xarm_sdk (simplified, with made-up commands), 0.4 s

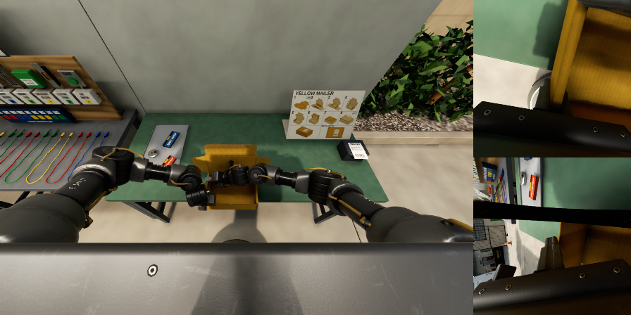R 469 143 101, 20 80 -57, 24 -61 -76, 0. L 375 148 26, 18 0 -98, -1 -100 0, 9. Base. Head 0 56. Camera 121 0 811, 56 0 -83, 0 -100 0
right.set_servo_cartesian([468.9, 142.9, 100.6, -127.1, -18.4, -0.8])
right.set_gripper_position(0)
left.set_servo_cartesian([375.2, 148.4, 25.6, -180.0, -10.3, -0.5])
left.set_gripper_position(70)
base.move(0.0, 0.0, 0.0)
head.move(-0.1, 56.0)

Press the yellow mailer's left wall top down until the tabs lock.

right.set_servo_cartesian([469.2, 142.2, 89.8, -127.2, -18.4, -0.8])
right.set_gripper_position(3)
left.set_servo_cartesian([375.4, 148.3, 21.7, -180.0, -10.5, -0.5])
left.set_gripper_position(60)
